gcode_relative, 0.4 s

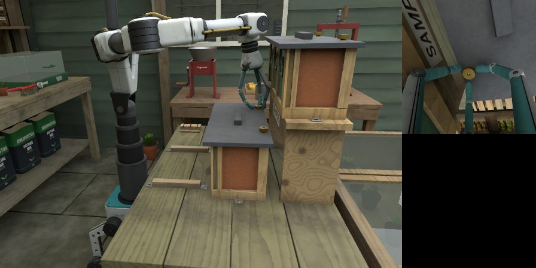R 636 -290 207, 19 4 -98, -66 75 -9, 34, tips 0 -24 200, 19 11 199, -21 12 200. Base. Camera 525 -1364 500, -10 93 -36, 100 9 -2

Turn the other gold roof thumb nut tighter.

G91 G1 X0.0 Y0.0 Z0.0 A0.0 B0.0 C0.0 S20.3
M100 (thumb) 0.0 8.8 -0.3
M100 (index) -6.9 -4.2 0.3
M100 (middle) 6.9 -3.9 -0.1
